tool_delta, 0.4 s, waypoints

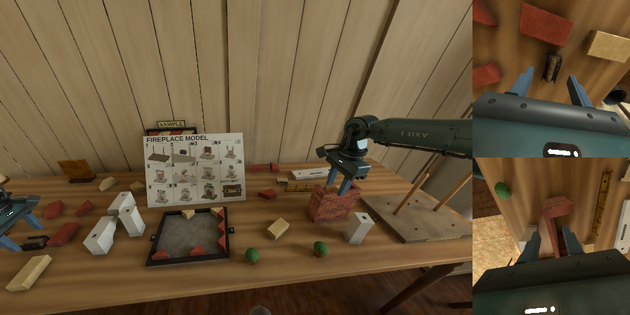R 333 359 399, 1 100 1, -17 -1 98, 42. L -673 480 298, 0 100 0, 13 0 -99, 64. Base. Camera 534, 0 52 85, 100 0 0

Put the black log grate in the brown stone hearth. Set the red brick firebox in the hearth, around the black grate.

R500497547500500500500 L503499537500500501500 B500500500
